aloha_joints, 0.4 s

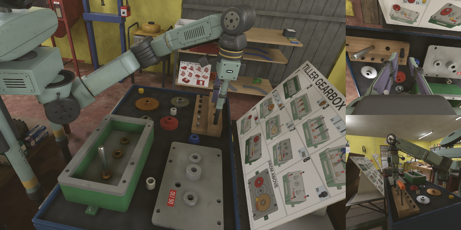R joints -28 115 72 67 72 116 142, 769 -89 136, -1 0 -100, -15 -99 0, 27. Torso joints 600. Base. Camera 558 -651 480, 9 81 -58, 100 -7 6
[-0.487, 2.001, 1.252, 1.162, 1.261, 2.019, 2.478, 0.23, 0.600, 0.000, 0.000, 0.000]

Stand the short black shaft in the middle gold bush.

[-0.482, 2.002, 1.257, 1.150, 1.273, 2.015, 2.492, 0.23, 0.600, 0.000, 0.000, 0.000]
